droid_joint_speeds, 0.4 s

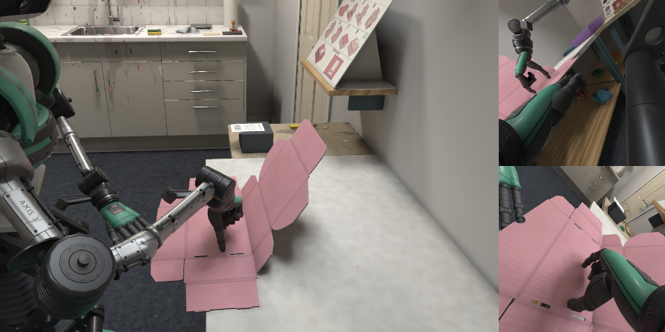R joints 41 45 -51 104 69 -58 -36, 467 -97 817, 11 -3 -99, 27 96 0, 49, tips 15 2 124, 15 89 125, 6 44 74, -10 40 66, -21 39 60. L joints 12 56 -72 125 -15 -17 42, 242 5 730, 18 -33 -93, -46 80 -37, 30, tips 55 -104 75, 27 -144 97, 5 -154 102, -17 -142 102, -40 -123 85. Torso joints 263. Base. Camera 279 -937 1415, 26 86 -43, 96 -28 1

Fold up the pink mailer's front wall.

[0.00, -0.01, 0.00, -0.01, 0.00, 0.00, -0.01, 0.46, 0.000, -0.003, -0.001, -0.001, 0.004, 0.000, 0.000, 0.000, 0.000, 0.000, 0.000, 0.000, 0.000, 0.000, 0.000, 0.21, 0.11, -0.10, 0.31, 0.16, -0.30, 0.02, 0.69, 0.000, 0.000, 0.000, 0.000, 0.000, 0.000, 0.000, 0.000, 0.000, 0.000, 0.000, 0.000, 0.000, 0.000, 0.000, -0.003, 0.000, 0.000, 0.000]
